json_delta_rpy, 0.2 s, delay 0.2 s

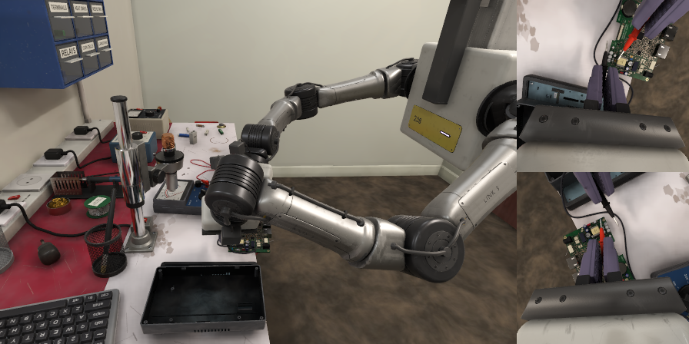R 624 187 63, 28 71 -65, 93 -36 2, 7. L 658 270 66, 5 -51 -86, -100 -5 -3, 7. Base. Camera 671 746 438, -13 -88 -45, -99 12 5

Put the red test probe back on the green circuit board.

{"right": {"position": {"x": 0.6, "y": 0.1, "z": -10.4}, "rotation": {"roll": 0.1, "pitch": 0.1, "yaw": -0.2}, "grip": 0.00}, "left": {"position": {"x": 0.6, "y": 0.3, "z": -12.0}, "grip": 0.00}}
